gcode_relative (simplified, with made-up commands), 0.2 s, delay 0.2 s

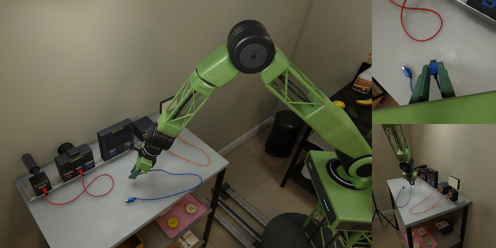R 970 41 47, 46 11 -88, 8 -99 -8, 19. Base. Camera 798 797 1000, -3 -76 -65, -100 -2 7

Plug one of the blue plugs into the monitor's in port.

G91 G1 X1.1 Y-24.4 Z0.2 A-3.2 B-1.2 C-8.3 S0.4
